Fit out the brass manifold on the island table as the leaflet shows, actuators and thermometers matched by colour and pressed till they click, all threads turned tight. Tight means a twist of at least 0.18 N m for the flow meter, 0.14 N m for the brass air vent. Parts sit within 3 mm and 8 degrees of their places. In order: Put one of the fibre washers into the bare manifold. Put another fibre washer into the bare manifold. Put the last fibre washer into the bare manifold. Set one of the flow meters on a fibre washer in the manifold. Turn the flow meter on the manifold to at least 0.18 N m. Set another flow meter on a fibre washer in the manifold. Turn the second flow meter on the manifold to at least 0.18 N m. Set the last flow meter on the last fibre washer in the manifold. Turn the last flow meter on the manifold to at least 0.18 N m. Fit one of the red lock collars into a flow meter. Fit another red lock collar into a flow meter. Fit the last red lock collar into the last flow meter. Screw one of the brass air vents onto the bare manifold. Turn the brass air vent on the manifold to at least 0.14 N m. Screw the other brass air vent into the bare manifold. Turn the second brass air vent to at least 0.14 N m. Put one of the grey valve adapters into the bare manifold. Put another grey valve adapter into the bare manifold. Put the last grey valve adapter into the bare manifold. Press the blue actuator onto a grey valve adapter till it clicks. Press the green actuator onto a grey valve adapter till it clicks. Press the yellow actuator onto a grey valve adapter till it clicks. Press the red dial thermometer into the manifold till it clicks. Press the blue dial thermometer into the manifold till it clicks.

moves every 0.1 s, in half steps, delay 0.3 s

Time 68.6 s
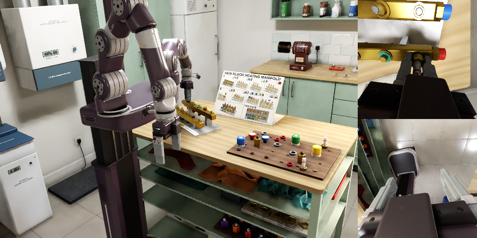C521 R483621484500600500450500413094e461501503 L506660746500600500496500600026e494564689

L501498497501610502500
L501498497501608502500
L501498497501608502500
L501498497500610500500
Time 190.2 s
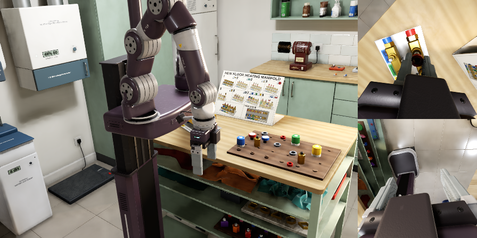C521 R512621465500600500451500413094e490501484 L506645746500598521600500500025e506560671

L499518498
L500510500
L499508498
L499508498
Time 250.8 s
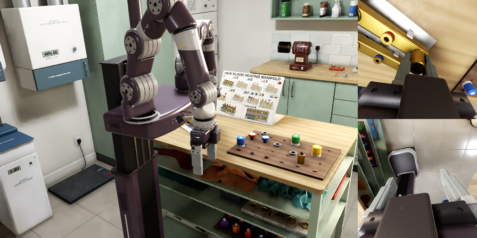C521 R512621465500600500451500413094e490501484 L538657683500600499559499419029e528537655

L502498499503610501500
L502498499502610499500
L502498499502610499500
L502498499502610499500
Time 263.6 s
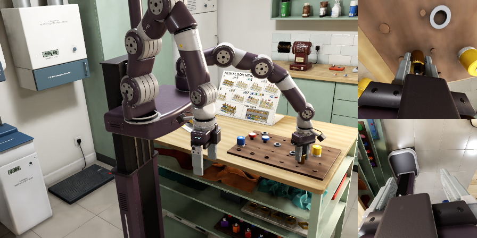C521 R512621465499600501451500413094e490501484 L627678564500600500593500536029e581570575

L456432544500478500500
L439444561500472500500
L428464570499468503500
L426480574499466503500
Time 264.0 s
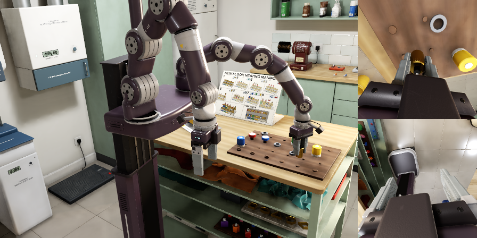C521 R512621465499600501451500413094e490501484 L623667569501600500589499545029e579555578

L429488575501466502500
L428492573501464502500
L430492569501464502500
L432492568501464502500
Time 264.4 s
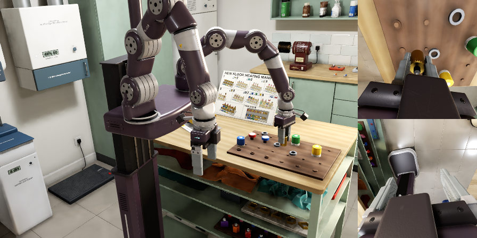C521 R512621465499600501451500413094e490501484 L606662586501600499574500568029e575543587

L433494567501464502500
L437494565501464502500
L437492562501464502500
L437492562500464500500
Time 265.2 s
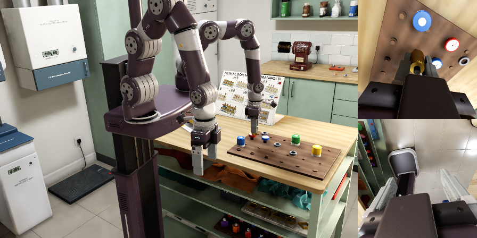C521 R512621465499600501451500413094e490501484 L580660612501600500532500595029e565534608

Re503500498 L440492563500464500500e441496546
L439492564500464500500e443496545
L436492563500464500500e450496548
Re500500500 L434492564501464502500e443496545
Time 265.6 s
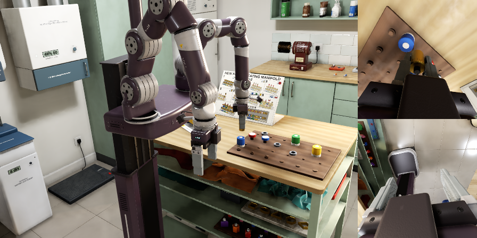C521 R512621465499600501451500413094e490501484 L566659627500600500502500600029e556533619

L435492566501464502500e440496544
L433492567500464500500e441496546
L430492569500464500500e440496544
L428492573501464502500e440496544
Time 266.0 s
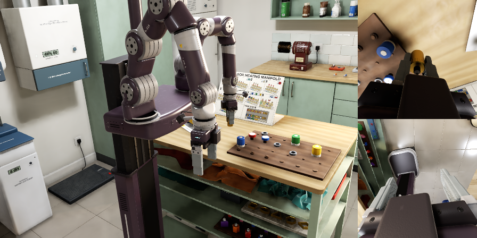C521 R512621465499600501451500413094e490501484 L553658640500600500476500597029e545532629

L424492575501464502500e442498543
Re500500500 L423492576501464502500e438502541
L423492576501466502500
L423496576501470502500
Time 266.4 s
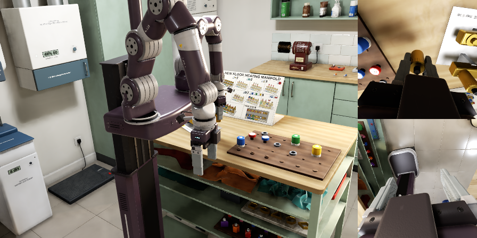C521 R512621465499600501451500413094e490501484 L540656654501600499453501589029e531531639

L427502571501474502500
L445512555502482503500
L466520533502490503500
L483514515
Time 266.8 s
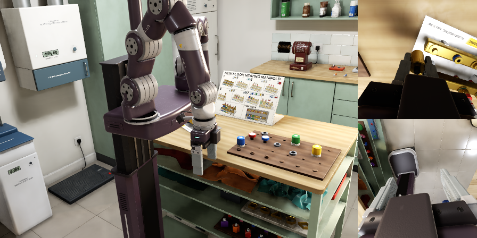C521 R512621465500600501451500413094e490501484 L524656670501600499435502576029e518533647

L495504503503498501500
hold
hold
hold
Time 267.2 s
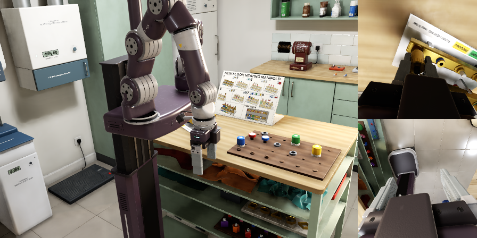C521 R512621465499600500451500413094e490501484 L520660674500600500431500572029e516537650

hold
L499500498
L501504497
L501504497
L499504498
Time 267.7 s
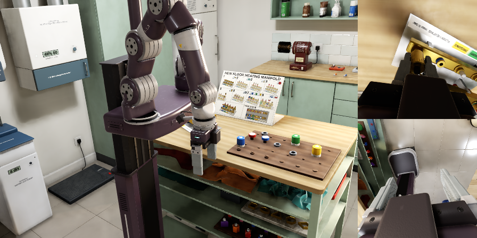C521 R512621465499600500451500413094e490501484 L520660674500600500431500572029e516537650

L499504498
L499504498
L499504498
L499504498
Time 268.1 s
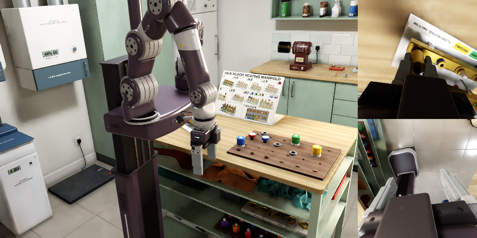C521 R512621465499600500451500413094e490501484 L520661674500600500431500572029e516538651

L499504498
L499504498
L499504498
L499504498
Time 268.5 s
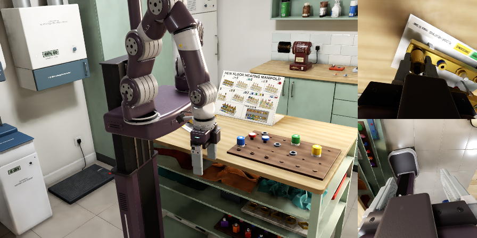C521 R512621465499600500451500413094e490501484 L520663674500600500431500572029e516539651

hold
hold
hold
L500504500500546500500
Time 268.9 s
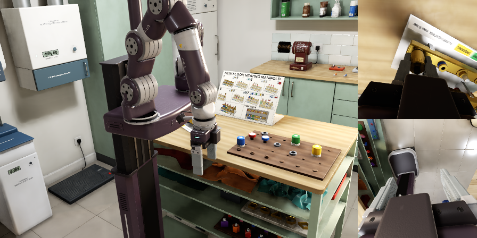C521 R512621465500600500451500413094e490501484 L520663674500600500431500572029e516540652

L500504500500592500500
L500504500500610500500
L500504500501610502500
L500504500501610502500
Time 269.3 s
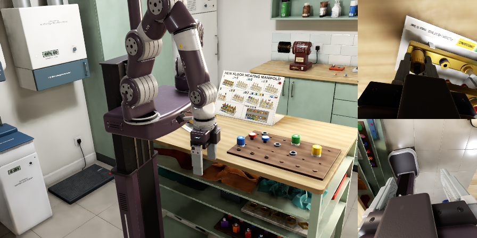C521 R512621465500600501451500413094e490501484 L520663674500600500468500595029e516540652

L500504500501612502500
L500504500501612502500
L500504500501612502500
L498504501501612502500
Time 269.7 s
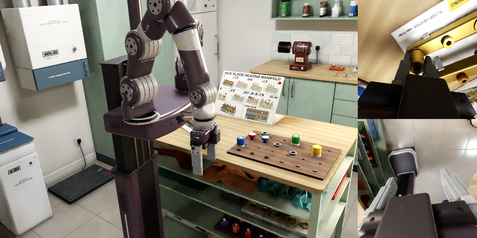C521 R511621465500600500451500413094e490501484 L520663673500600500548500588029e516540652

L498504501501612502500
L500504500501612502500
L500504500501612502500
L500504500501610502500
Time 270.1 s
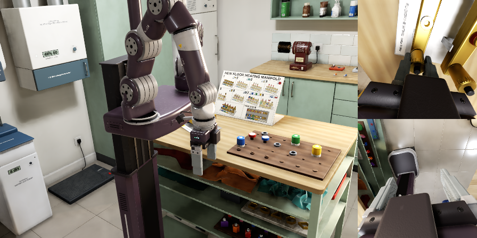C521 R512621465500600500451500413094e490501484 L520663673500600500597500524029e516540652

L500504500501610502500
L500504500503612501500
L501504502503612501500
L501504502501612502500
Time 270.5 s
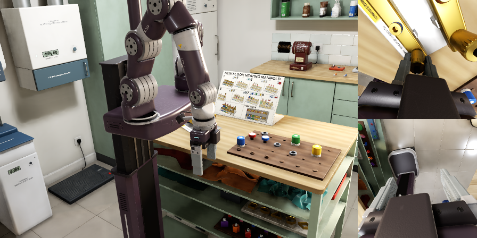C521 R511621465500600500451500413094e490501484 L520663673500600499589499454029e516540653

L500504500501612502500
L500504500503612501500
L500504500503612501500
L500504500501612502500
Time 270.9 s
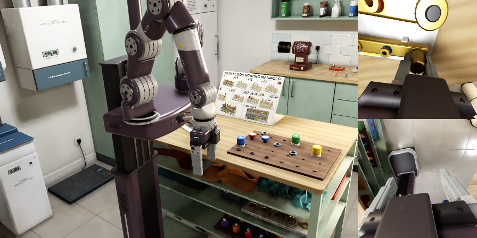C521 R511621465500600500451500413094e490501484 L520663673500600499515499401029e516540653

L500504500503612501500
L500504500503612501500
L500504500503612501500
L500504500503610501500
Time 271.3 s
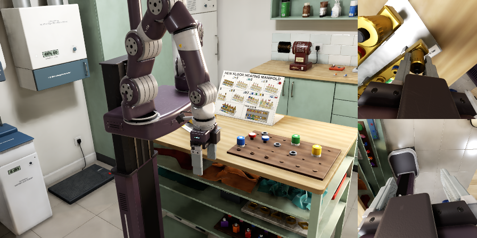C521 R512621465500600500451500413094e490501484 L520663674500600499437499422029e516540653

L500504500503602501500
L500502500503566501500
Re502500499 Le500506493
hold
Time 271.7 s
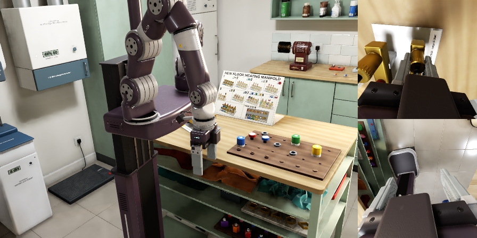C521 R512621465500600500451500413094e490501484 L520664674500600499402500481029e516540653

hold
L500498500500500500500
hold
hold
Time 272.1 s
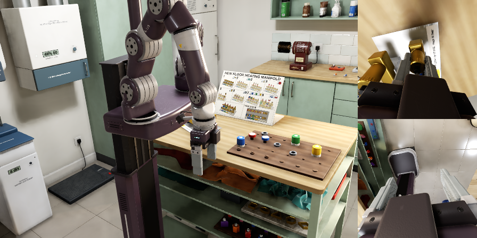C521 R512621465499600500451500413094e490501484 L520664674500600500400500491029e516540652

hold
L500498500500500500510
L500498500500500500508
L499500498500498500500
L499502498502464499500
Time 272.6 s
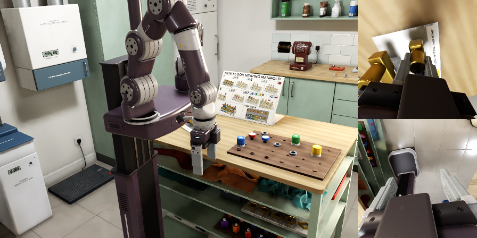C521 R512621465499600500451500413094e490501484 L520664674500600499400500491030e516540652

L499502498502420499500
L501502497500396500500
L501500497500392500500
L499498498500392500500
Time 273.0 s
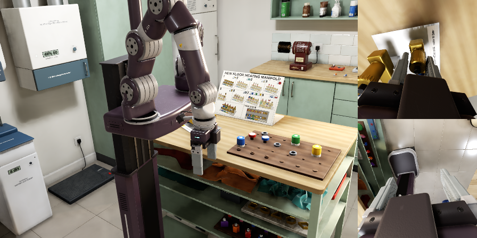C521 R512621465499600500451500413094e490501484 L520664674500600500404500472037e516540652

L499498498499392498500
L499498498499390498500
L499498498500390500500
L499500498500392500500
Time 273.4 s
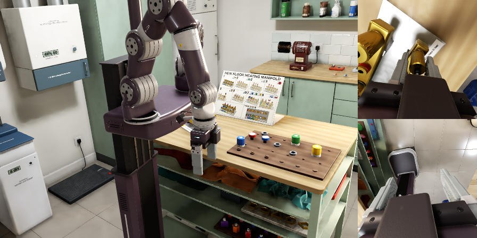C521 R512621465499600500451500413094e490501484 L520664674500600500454500411037e516540652

L499500498500392500500
L499498498499390498500
L499498498501390497500
L499498498502392499500
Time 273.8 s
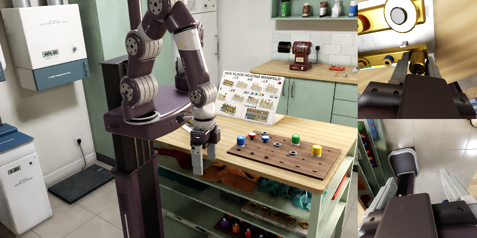C521 R512621465499600500451500413094e490501484 L520664674500600500534500406037e516540653

L499498498500392500500
L499498498499390498500
L499500498499390498500
L499500498500390500500
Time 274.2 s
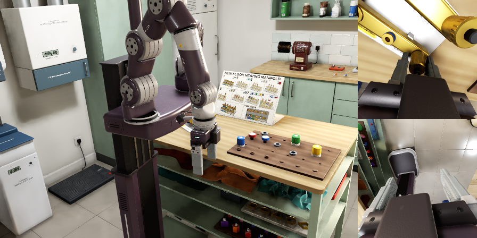C521 R512621465499600500451500413094e490501484 L520664674500600500595500470037e516540653

L501498497500392500500
L502498499501392497500
L500498500501390497500
L499498498500390500500
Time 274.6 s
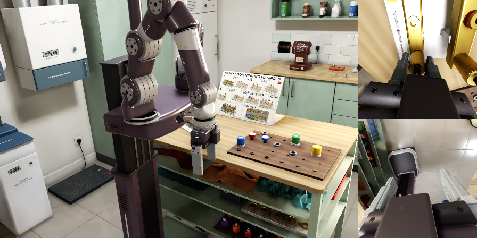C521 R512621465499600500451500413094e490501484 L520664674499600500591501541037e517540653

L499498498500392500500
L499498498500390500500
L499498498502390499500
L499498498502392499500
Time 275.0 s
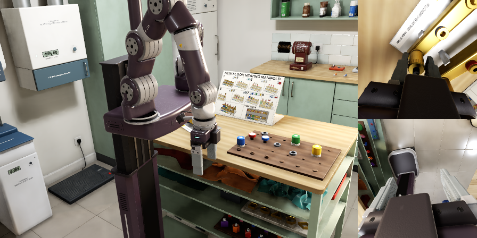C521 R512621465499600500451500413094e490501484 L520664674500600500532500595037e517540653

L499498498499392498500
L499498498499392498500
L499498498500394500500
L499500498500428500500
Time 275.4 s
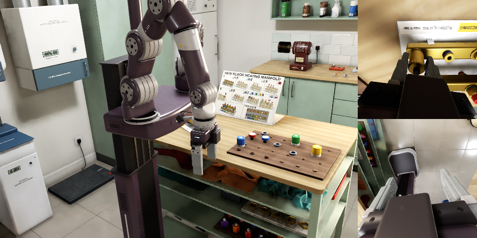C521 R512621465499600500451500413094e490501484 L520664674500600500452500588037e516540653

L499500498500470500500
hold
L499498498500502500463
hold
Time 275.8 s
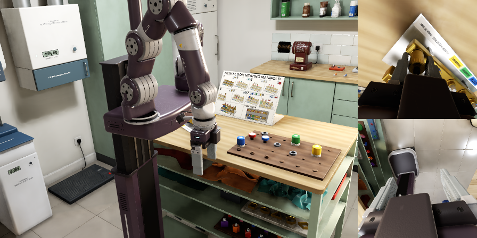C521 R512621465499600500451500413094e490501484 L520664674500600499410500543037e516540654

L500498500
hold
L500498500502502499500
L500498500502536499500
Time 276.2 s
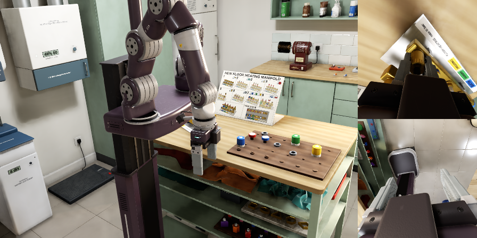C521 R512621465499600500451500413094e490501484 L520664674500600499410500543029e516540654

L500498500500580500500
L500498500501604502500
Re500498500 L500498500503608501500e497502492
L498498501500610500500
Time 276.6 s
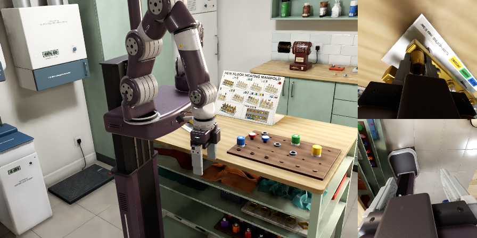C521 R512621465499600500451500413094e490501484 L520664674500600499420500559029e516540653

L498498501501610502500
L498498501503608501500
L498498501501608502500
L498498501501610502500
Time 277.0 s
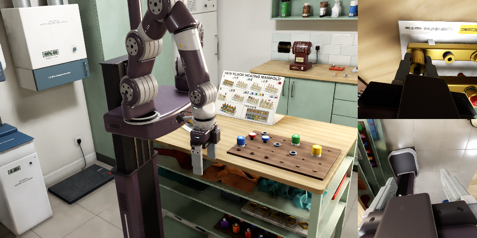C521 R512621465499600500451500413094e490501484 L520664673500600499499501600029e516541653

L498498501503610501500
L498498501503610501500
L498498501501608502500
L499498503503608501500
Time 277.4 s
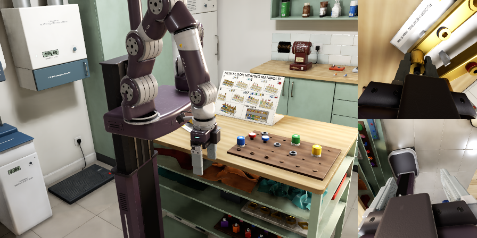C521 R512621465499600500451500413094e490501484 L520664673500600499565500576029e516540653

L499498503503610501500
L499498503503610501500
L499498503503610501500
L499498503503610501500
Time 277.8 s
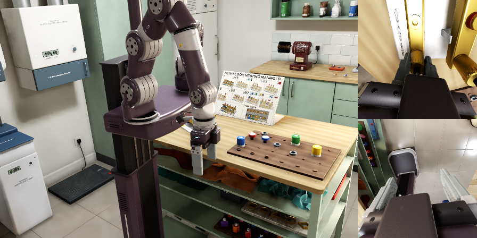C521 R512621465500600500451500413094e490501484 L520664673500600499600500495029e516540653

Re500498500 L501498502503608501500e500502493
L501498502503608501500
L501498502503610501500
L501498502503610501500
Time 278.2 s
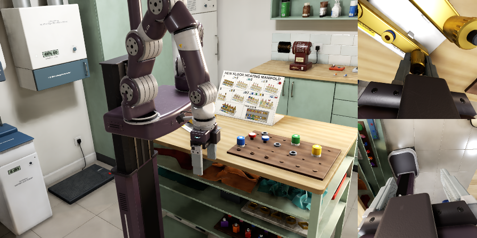C521 R512621465500600500451500413094e490501484 L520664673500600499564499423029e516541653

L501498502503610501500
L501498502503610501500
L501498502502608499500
L501498502502608499500
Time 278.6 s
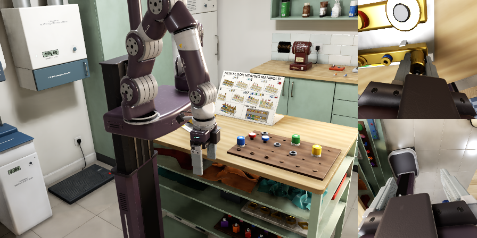C521 R512621465500600500451500413094e490501484 L520665673500600499487499401029e516541653

L500498500503610501500
L500498500502610499500
L500498500502606499500
L500498500502572499500
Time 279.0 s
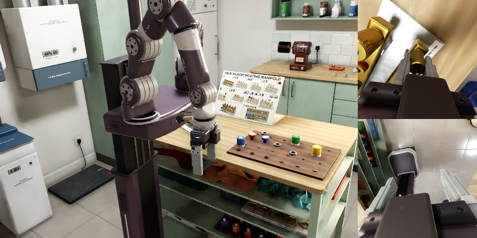C521 R512621465499600500451500413094e490501484 L520665674500600499419499442029e516541653

L500498500502528499500
L500498500502506499500
hold
L500498500502500499510
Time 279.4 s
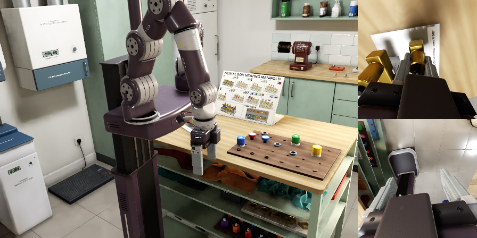C521 R512621465499600500451500413094e490501484 L520665674500600499400500491029e516541653

L500498500502500499508
hold
hold
L499498498500496500500
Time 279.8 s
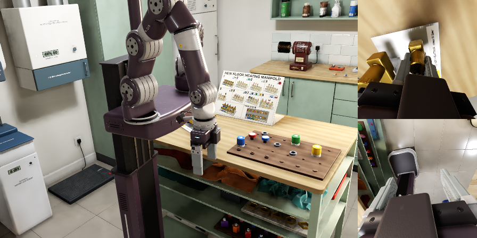C521 R512621465499600500451500413094e490501484 L520664674500600500400500491039e516541653

L499498498500462500500
L501498497500420500500
L501498497500398500500
L499498498500392500500
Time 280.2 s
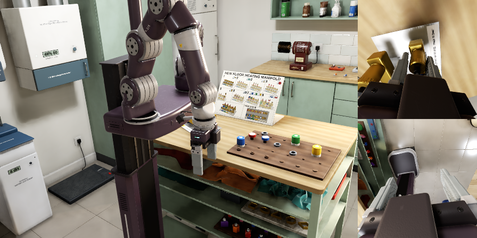C521 R512621465499600500451500413094e490501484 L520664674500600500401500486037e516540653

L499500498500390500500
L499500498499390498500
L499498498501392497500
L499498498500392500500
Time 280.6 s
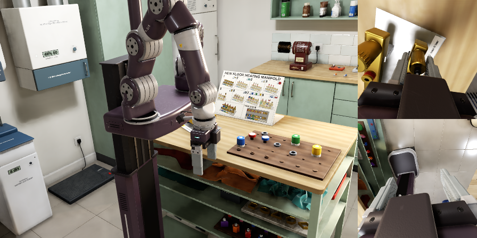C521 R512621465499600500451500413094e490501484 L520664674500600500438500422037e517540653

L499498498500392500500
L499498498500390500500
L499498498499390498500
Re499500498 L499498498499392498500e499502494
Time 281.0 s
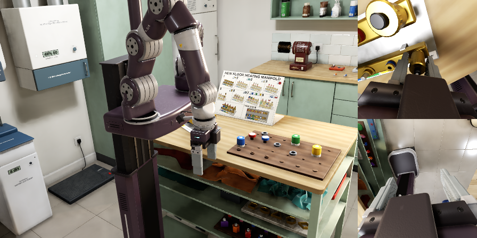C521 R512621465499600500451500413094e490501484 L520665674500600500525500403037e516540654

L499498498500392500500
L499498498500390500500
L501500497502390499500
L499500498502390499500
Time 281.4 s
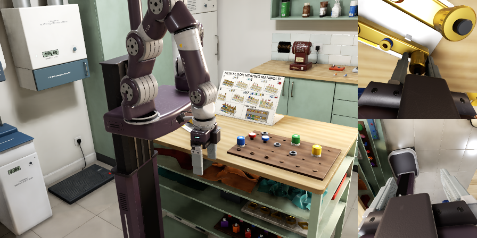C521 R512621465500600500451500413094e490501484 L520664674500600500582500443037e516541653

L499498498499392498500
L499498498499392498500
L499498498500390500500
L501498497502390499500
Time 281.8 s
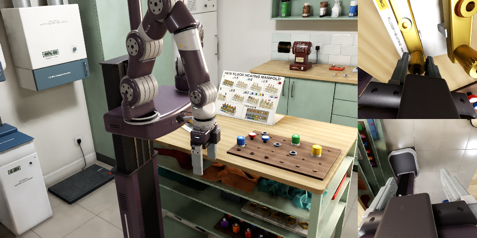C521 R512621465499600500451500413094e490500484 L520665674500600500595500532037e516541653

L502498499502392499500
L499498498499392498500
L499498498499390498500
L499498498502390499500
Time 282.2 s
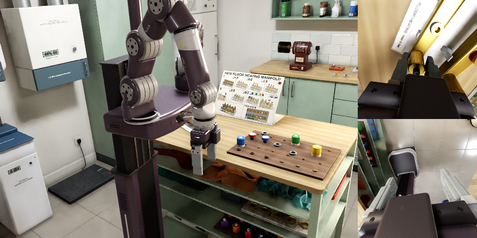C521 R512621465499600500451500413094e490500484 L520665674500600500541500591037e517541653

L499498498502390499500
L499498498500392500500
L500500500500392500500
L500500500500394500500
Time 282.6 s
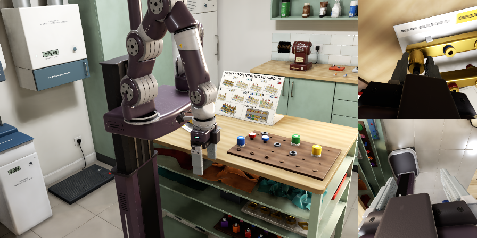C521 R512621465499600500451500413094e490500484 L520664674500600500470500596037e516540653

L499498498502428499500
L499498498502472499500
hold
L499498498500500500463
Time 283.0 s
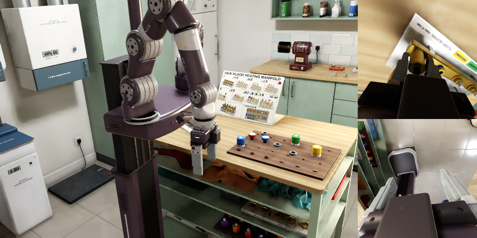C521 R512621465499600500451500413094e490500484 L520665674500600500410500544037e516541653

hold
hold
hold
L499498498500504500500
